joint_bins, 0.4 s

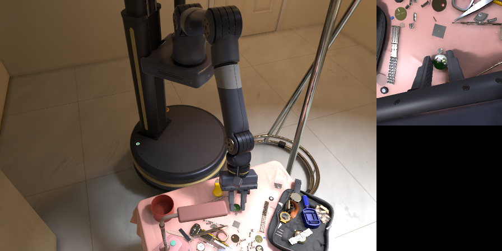R joints 49 74 62 -16 19 -155, 477 -503 641, 22 -39 -89, -86 -51 0, 26. Torso joints 416. Camera 519 -961 1448, -30 63 -71, 90 44 0

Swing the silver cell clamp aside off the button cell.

128 130 129 124 124 132 46 128
